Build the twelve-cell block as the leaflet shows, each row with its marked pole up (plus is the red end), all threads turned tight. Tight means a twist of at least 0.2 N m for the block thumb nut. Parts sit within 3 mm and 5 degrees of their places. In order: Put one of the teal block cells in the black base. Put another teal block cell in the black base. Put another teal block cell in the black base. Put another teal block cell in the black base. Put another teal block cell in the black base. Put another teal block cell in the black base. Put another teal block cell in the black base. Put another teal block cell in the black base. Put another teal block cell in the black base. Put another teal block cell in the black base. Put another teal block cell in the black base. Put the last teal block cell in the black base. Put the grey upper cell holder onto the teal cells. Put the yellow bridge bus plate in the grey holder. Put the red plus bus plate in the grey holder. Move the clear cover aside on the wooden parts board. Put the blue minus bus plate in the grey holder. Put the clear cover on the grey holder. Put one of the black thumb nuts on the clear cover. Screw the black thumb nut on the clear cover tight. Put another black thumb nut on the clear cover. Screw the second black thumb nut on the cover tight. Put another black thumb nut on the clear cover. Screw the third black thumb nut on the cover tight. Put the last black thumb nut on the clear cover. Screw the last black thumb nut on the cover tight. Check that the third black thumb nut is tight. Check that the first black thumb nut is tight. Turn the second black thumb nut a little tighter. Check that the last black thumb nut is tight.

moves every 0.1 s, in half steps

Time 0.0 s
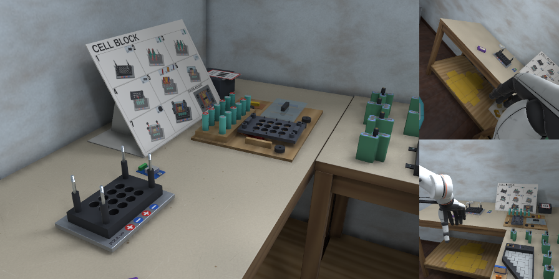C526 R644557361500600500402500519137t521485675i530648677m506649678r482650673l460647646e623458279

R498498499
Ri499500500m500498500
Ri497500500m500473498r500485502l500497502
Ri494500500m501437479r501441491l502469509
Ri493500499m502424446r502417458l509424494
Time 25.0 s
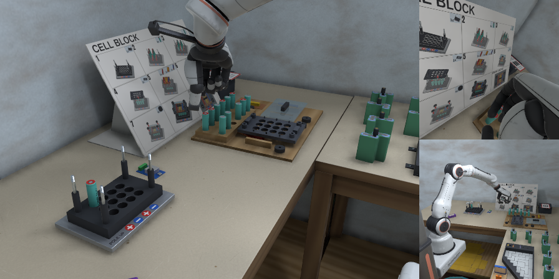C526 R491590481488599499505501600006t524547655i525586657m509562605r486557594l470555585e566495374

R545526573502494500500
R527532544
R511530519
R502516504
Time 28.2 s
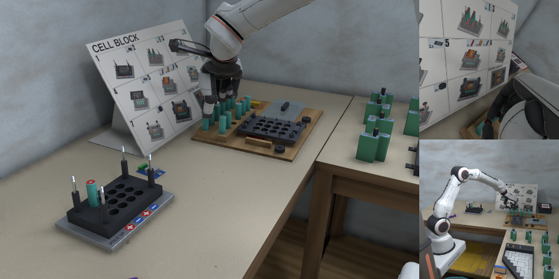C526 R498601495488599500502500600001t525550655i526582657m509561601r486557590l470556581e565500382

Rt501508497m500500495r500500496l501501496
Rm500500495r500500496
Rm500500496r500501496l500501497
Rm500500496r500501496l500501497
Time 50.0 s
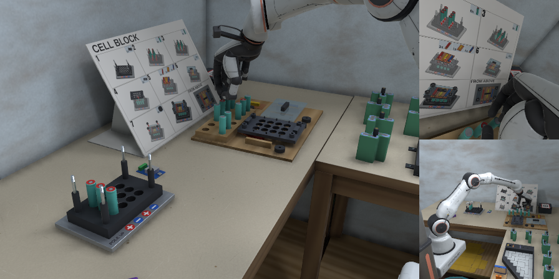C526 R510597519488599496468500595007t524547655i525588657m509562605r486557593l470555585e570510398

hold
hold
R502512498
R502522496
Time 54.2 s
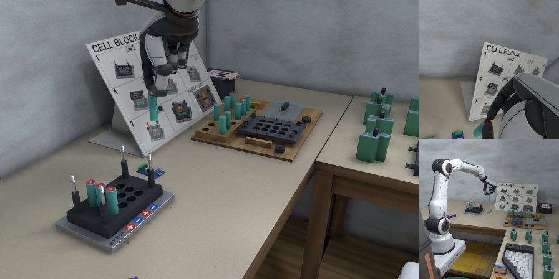C526 R471570449489599497466499594003t525550655i526582657m509564589r485561579l469559572e572487356

R447490402498498500500
R447496402
R448502404
R454526415498498500500
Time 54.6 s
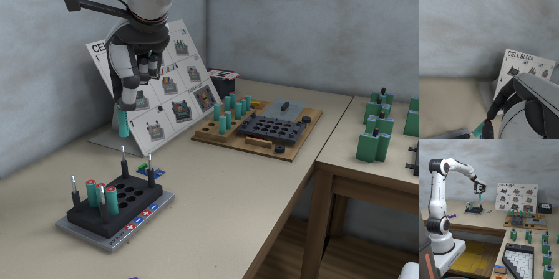C526 R457570425489599497466499594003t525550655i526582657m509564589r485561579l469559572e571487351

R461552427
R473580450
R486590473498498502500
R497580490
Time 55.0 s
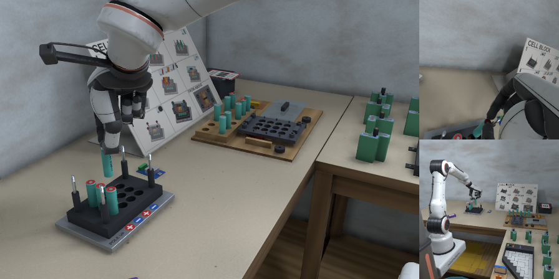C526 R452587416490599496465500594003t525550655i526582657m509564589r485561579l469559572e566488351

R502554498
R504526502
hold
hold
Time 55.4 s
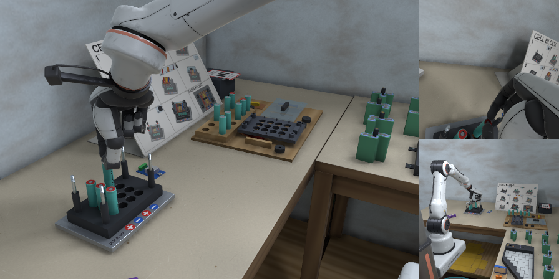C526 R452592416489599496465500593003t525550655i526582657m509564589r485561579l469559572e563489352

Rt500505497i501494497m500500499l501501500
Rt500503498i501496498m500499500l501500500
Rm500499502r500499501l501500501
R504498500r500499502l501499502
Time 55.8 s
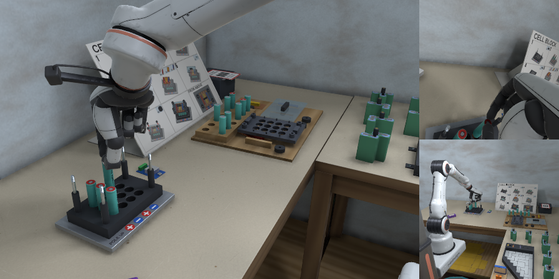C526 R452592416489599496464500593002t524549654i526582657m509563590r485561580l469559573e563489352

R504498502t500504499m500500502
R504498502
hold
hold
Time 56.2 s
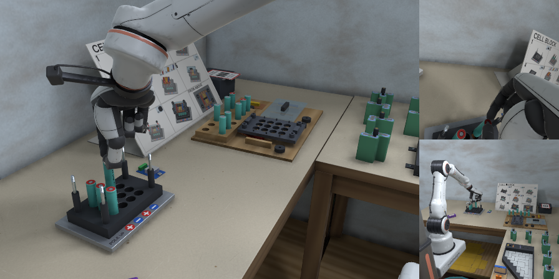C526 R452592416489599496465500593002t524549655i526582657m509564592r485560582l469558574e564489352

hold
R502500498
R504504496502500500500
R504508496504500500500
R502508498
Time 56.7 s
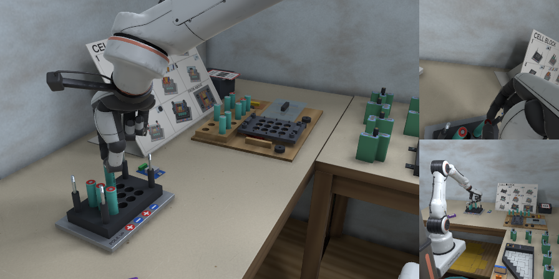C526 R452594416489599497464498593002t524549655i526582657m509564592r485560582l469558574e563489351

R502508500
R502510500
R504510500
R502510500
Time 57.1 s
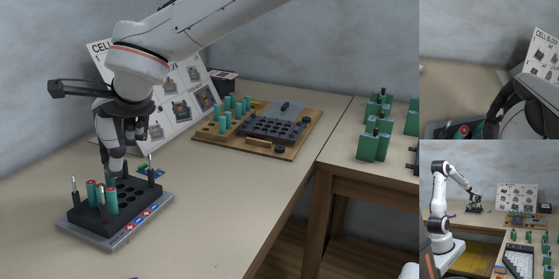C526 R452597416489599497465498593002t524549655i526582657m509564592r485560582l469558574e563490352

R502508500
R502508500
hold
hold
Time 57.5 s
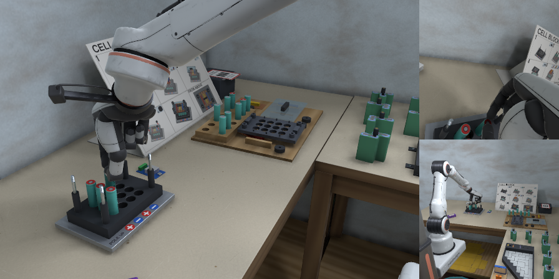C526 R452598416489599497464498593002t524549655i526582657m509564592r485560582l469558574e562490352

hold
Rt500502499i500498499
Rt500500499i500499500
Rt500499500i500501500
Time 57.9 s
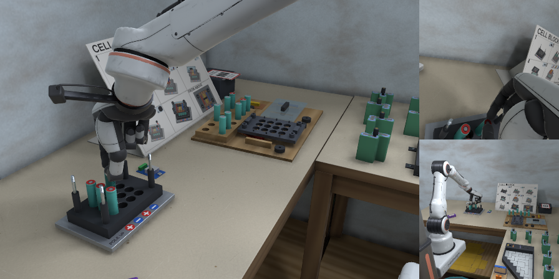C526 R452598416489599498465498593002t524549655i526582657m509564592r485560582l469558574e562490352

Rt500498500i500502500
Rt500497500i500503500
Rt500498500i499504500m500499506r500499503l500499502
Rm500498509r500501505l500500505
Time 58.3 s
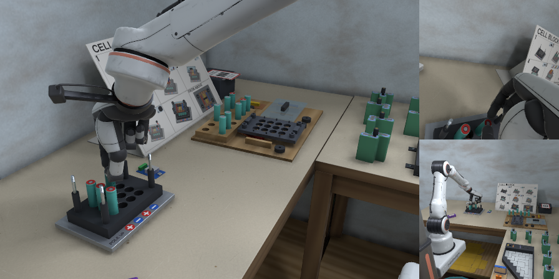C526 R452598416489599498465498593006t524547655i525586657m509562595r486560583l469558575e562490352

Rm499499510r500498508l500499505
Rm499499506l500500504
Rm500500504r500498505
R504488500m500501503l501500502
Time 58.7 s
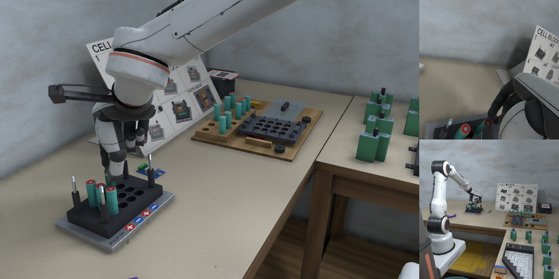C526 R452598416489599498464498593007t524546655i525587657m509561603r486558591l468558580e562490352

R506468502r500500502l501500502
R515452517r500499502
R529448540m500500501l501499502
R546460563
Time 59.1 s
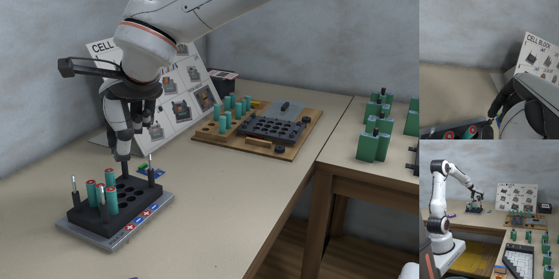C526 R456589422489599498465498593007t524546655i525587657m509562605r486557593l469557583e566488352

R557476580
R564490589498502500500l501499501
R564498589
R564500589
